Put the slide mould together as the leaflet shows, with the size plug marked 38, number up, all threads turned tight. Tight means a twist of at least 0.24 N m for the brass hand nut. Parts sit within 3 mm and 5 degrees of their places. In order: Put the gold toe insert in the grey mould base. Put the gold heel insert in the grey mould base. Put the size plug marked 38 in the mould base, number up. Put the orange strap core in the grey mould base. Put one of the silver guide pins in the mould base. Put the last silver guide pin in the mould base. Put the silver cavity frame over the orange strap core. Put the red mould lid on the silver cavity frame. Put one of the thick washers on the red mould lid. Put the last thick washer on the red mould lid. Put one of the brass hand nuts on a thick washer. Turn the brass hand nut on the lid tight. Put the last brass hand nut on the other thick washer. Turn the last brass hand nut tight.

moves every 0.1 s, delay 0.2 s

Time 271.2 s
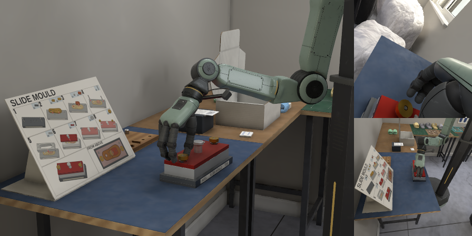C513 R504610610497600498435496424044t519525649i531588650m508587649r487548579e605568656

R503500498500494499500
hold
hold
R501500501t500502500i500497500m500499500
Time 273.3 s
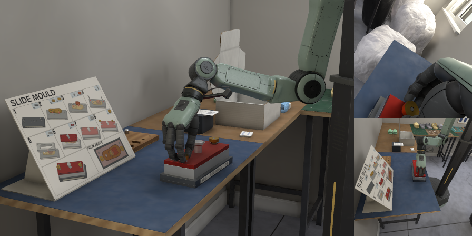C513 R506610609499600498438498421021t519534648i531573650m509576649r487548576e605568656

R499500501500519501500t506526492i498487496m499486494r500501497
R499500501500518501500t507529490i497486495m499484493r500501497
R500499501500511500500t507530490i497486495r500501497
R499499501500504500500t508529490i497485495r500501497
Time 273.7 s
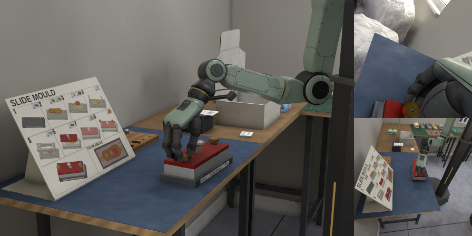C513 R506610609498600499419498442020t516534648i532572650m507576649r487549572e610569656

Rt509529490
hold
R500499501501501500500i496485494r500502499
R500500500501508500500
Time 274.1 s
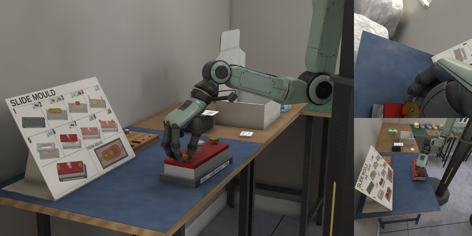C513 R506610609499600498415498447019t516535648i532572650m507575649r487550568e611569656

R499500500500516500500
R500499501500519500500
R500500501500519500500
R499500501501519500500t510529490
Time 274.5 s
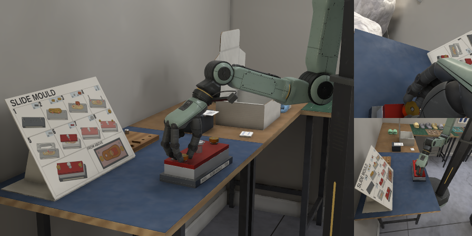C513 R506610609499600499408498461019t516535648i532571650m507575649r487552567e612569656

R500499501501518500500
R500499501500512501500
hold
Rt512529490
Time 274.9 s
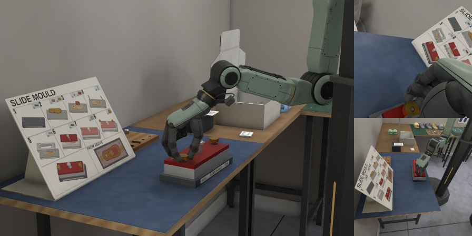C513 R506610609498600500401498487019t516535648i532571650m507575649r487552567e613569656

hold
R499500502500501499500
R500500502500508499500
R500500502501516500500
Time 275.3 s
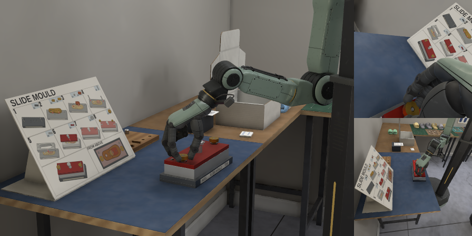C513 R506610609498600499401498488019t517535648i532571650m507575649r487552567e613569656

R500500501501519500500
R500500502500520500500
R500500502500520500500
R500499502501519500500
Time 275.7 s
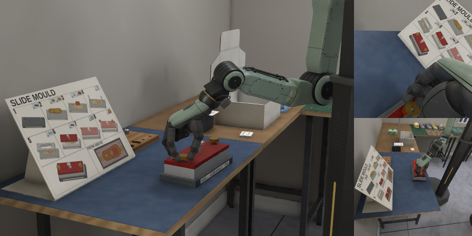C513 R506610609498600500401498510019t518535648i532571649m507576649r487552567e611569653

R500499502501512499500t512530490i495485494
R500500503500505499500
hold
hold
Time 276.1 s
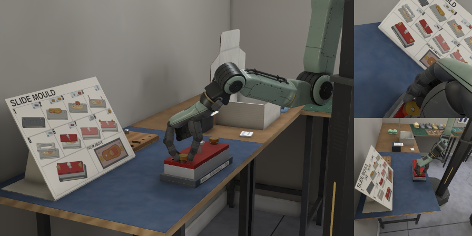C513 R506610609498600500405498530020t516535648i532571649m507576649r487552567e608568651

R501500503501507500500t514531489
R501500503501512500500
R501500503500510499500
hold
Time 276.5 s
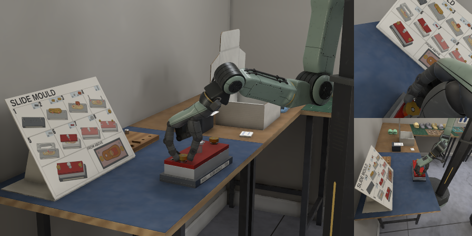C513 R506610609497600500407497536020t517534648i531571650m507576649r487552567e607568650

hold
Rt512523493i497488495m500488495
Rt504508499i499496499m500496499
Rt500499500i500501500m500501500
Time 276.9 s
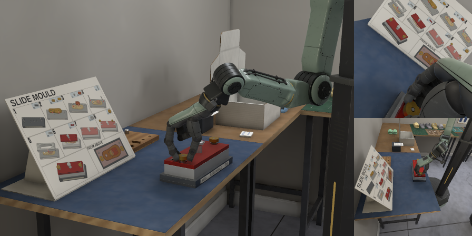C513 R506610609498600500408498540020t516534648i531571650m507576649r487552567e606568650

hold
Rt501500500
Rt501500500i499499500m500501500
Rt500498499i499501499m500503500
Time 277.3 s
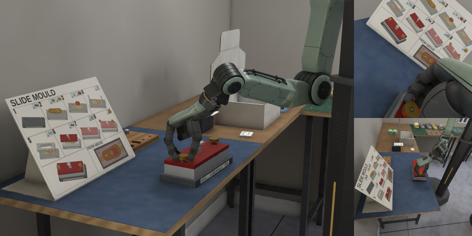C513 R506610610498600500409498541025t516532648i532575650m507577649r487552567e606568650

Rt501495499i499507499m500507500r500498503
Rt502492500i500513499m500510500r500497507
Rt502494501i499513500r500497508
Ri500506500m501504500r500499507
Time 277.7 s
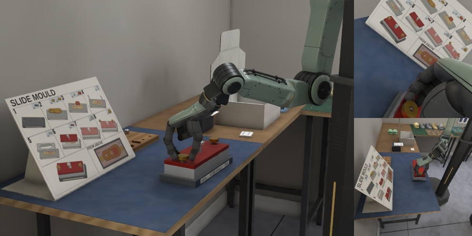C513 R506610610498600500409498542037t517527648i531582649m507584649r487550571e606568649

Rt501500500r500500505
hold
Rr500500502
hold
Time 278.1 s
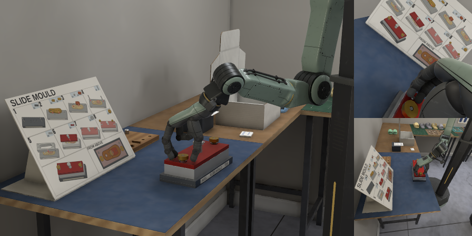C513 R506610610498600500409498542044t519525648i531588649m508588650r487549579e606568649

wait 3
R500498500
R501489500
R503479501
R511471505
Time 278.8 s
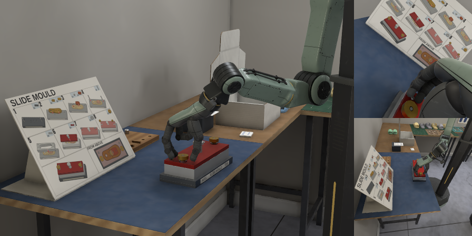C513 R506608610498600500409498542044t519525648i531588649m508588650r487549579e606568649

R520468508
R521472508
R517480507
R509490504
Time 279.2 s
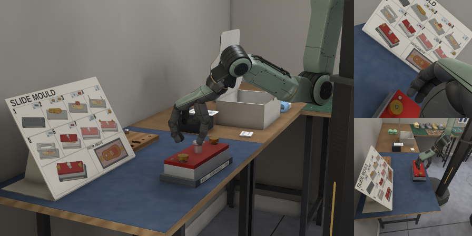C513 R512596612498600500409498542044t519525648i531588649m508588650r487549579e608568651

hold
R500500500
hold
hold
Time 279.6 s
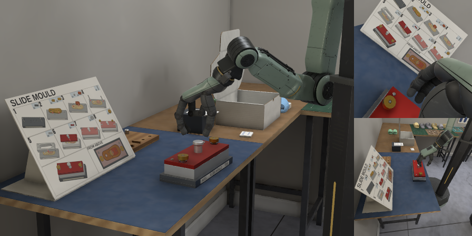C513 R515592614498600500409498542044t519525648i531588649m508588650r487549579e610569652

hold
hold
hold
hold
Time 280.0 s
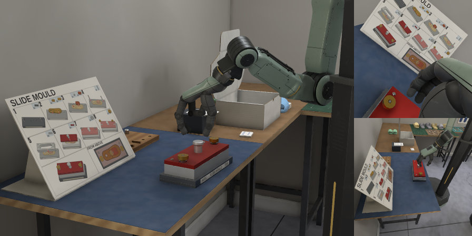C513 R516592614498600500409498542044t519525648i531588649m508588650r487549579e610569652

hold
hold
hold
hold
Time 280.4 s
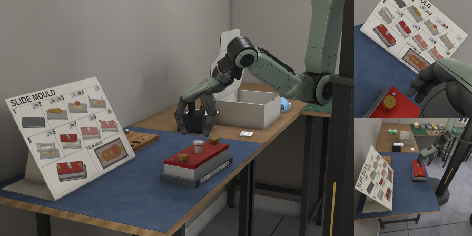C513 R516592614498600500409498542044t519525648i531588649m508588650r487549579e610569652

hold
hold
hold
hold
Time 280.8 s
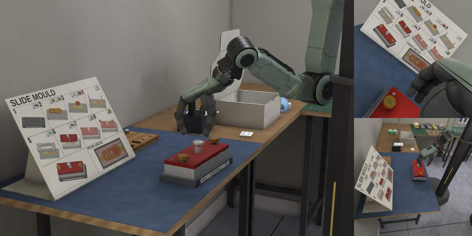C513 R516592614498600500409498542044t519525648i531588649m508588650r487549579e610569652

done
